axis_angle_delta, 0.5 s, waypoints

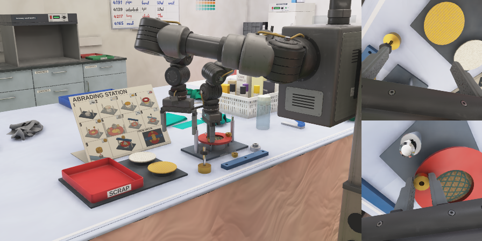R 562 13 73, 0 -1 -100, 88 -48 0, 25. L 518 235 171, 0 0 -100, 90 44 -1, 110. Base. Camera -500 1137 596, 72 -64 -28, -67 -74 -2

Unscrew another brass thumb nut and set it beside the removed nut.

right position: 0.0 -0.1 -0.1; rotation: 0.00 0.00 1.00 70.2; gripper: 1.4
left position: 0.1 -0.1 0.2; rotation: 0.14 -0.97 0.20 0.1
base: 0.0 0.0 0.0
